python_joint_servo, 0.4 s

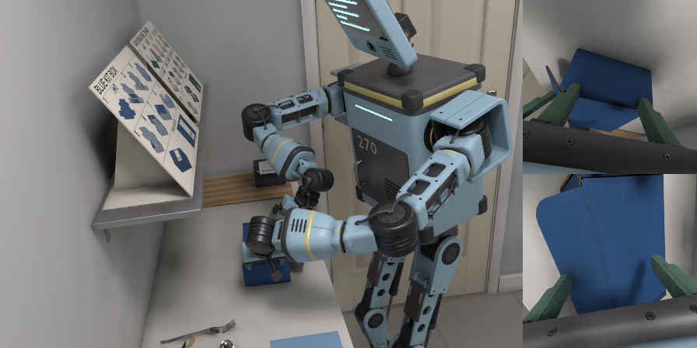R joints 95 13 -112 116 51 -92 41, 390 -52 952, 52 -20 -83, 78 -30 55, 109. L joints 80 23 -84 71 -71 69 -69, 493 40 953, -20 -54 -82, 95 -32 -2, 80. Torso joints 517. Base. Camera 881 1090 1759, -33 -84 -43, -91 41 -11
right.servo_j([1.650, 0.219, -1.949, 2.018, 0.889, -1.614, 0.710])
right.gripper.move(0.109)
left.servo_j([1.396, 0.408, -1.472, 1.235, -1.247, 1.207, -1.203])
left.gripper.move(0.080)
torso.move(0.517)
base.move(0.000, 0.000, 0.000)

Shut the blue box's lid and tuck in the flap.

right.servo_j([1.632, 0.196, -2.018, 1.975, 0.803, -1.598, 0.736])
right.gripper.move(0.110)
left.servo_j([1.386, 0.406, -1.485, 1.240, -1.279, 1.173, -1.206])
torso.move(0.516)
